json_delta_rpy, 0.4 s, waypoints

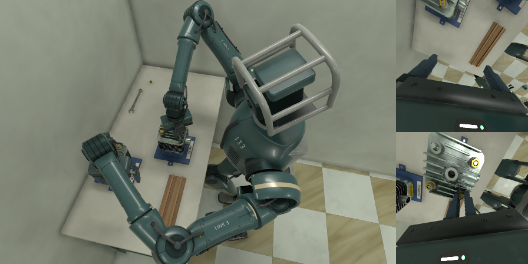R 327 -91 194, 0 0 -100, -94 -33 0, 12. L 510 132 277, 1 0 -100, -100 1 -1, 110. Base. Camera 271 432 1016, -3 -54 -84, -100 3 1

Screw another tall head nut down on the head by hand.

{"right": {"position": {"x": -0.1, "y": 0.9, "z": 1.0}, "rotation": {"roll": 0.0, "pitch": 0.0, "yaw": 0.1}, "grip": 0.23}, "left": {"position": {"x": -0.1, "y": 0.3, "z": 0.0}}, "base": {"forward": 0.0, "left": 0.2, "turn_left": 0.0}}
